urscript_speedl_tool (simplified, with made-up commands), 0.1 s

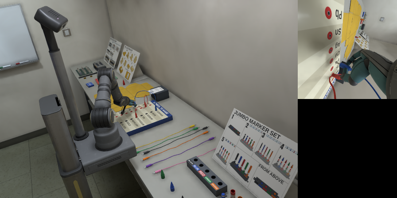R -223 895 1717, 73 59 34, -42 0 91, 2, tips 15 28 90, 16 47 92, 6 38 53. Base. Camera 981, -6 45 89, 99 14 0

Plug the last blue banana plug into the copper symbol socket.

speedl(in_tool([0.000, 0.000, 0.000, 0.00, 0.00, 0.00]), a=5)
rq_move(255)
set_thumb([0.000, 0.000, 0.000])
set_index([0.000, 0.000, 0.000])
set_middle([0.000, 0.000, 0.000])
set_base([0.000, 0.000, 0.00])
